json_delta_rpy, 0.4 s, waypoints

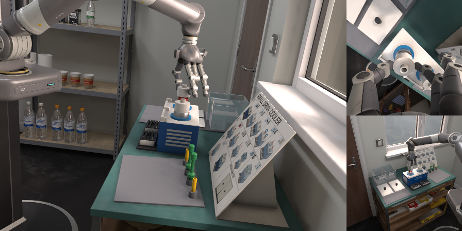R 576 410 214, 2 -1 -100, 90 -43 3, 50, tips 0 -39 176, 30 95 176, 0 35 178, -30 103 173. Base. Camera 1107 -781 507, -41 86 -31, 88 46 11

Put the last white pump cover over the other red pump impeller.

{"arm": {"position": {"x": -0.3, "y": -0.2, "z": -18.0}, "grip": 0.23, "thumb": {"thumb_x": 0.0, "thumb_y": 6.5, "thumb_z": -1.0}, "index": {"index_x": 0.0, "index_y": -0.2, "index_z": 0.1}, "middle": {"middle_x": 0.0, "middle_y": -9.6, "middle_z": -2.0}, "ring": {"ring_x": 0.0, "ring_y": -0.3, "ring_z": 0.2}}}
